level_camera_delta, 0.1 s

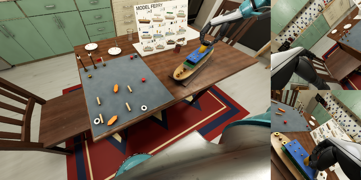R 369 253 486, 0 100 0, -79 0 61, 26, tips 15 27 125, 24 67 125, 7 69 126. L -464 39 15, 0 100 0, 43 0 -90, 96, tips 15 12 123, 21 -106 124, 4 -106 125. Base. Head -26 54. Camera 439, 0 81 58, 100 0 0

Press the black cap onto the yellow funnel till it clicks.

R501499500500500500497t500503499i499500500m499497499 L500500500 B500500500 E501500
